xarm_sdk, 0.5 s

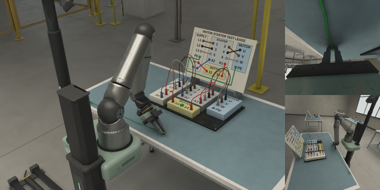R 328 -24 858, 2 -71 -70, 100 3 0, 12. Base. Camera -710 -1002 1888, 60 63 -49, 70 -71 -7
arm.set_servo_cartesian([328.4, -24.4, 857.9, 179.8, 45.3, 91.5])
arm.set_gripper_position(92)
base.move(0.0, 0.0, 0.0)

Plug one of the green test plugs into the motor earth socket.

arm.set_servo_cartesian([333.7, -27.7, 889.1, 179.6, 42.4, 89.9])
arm.set_gripper_position(0)
base.move(0.0, 0.1, 0.0)
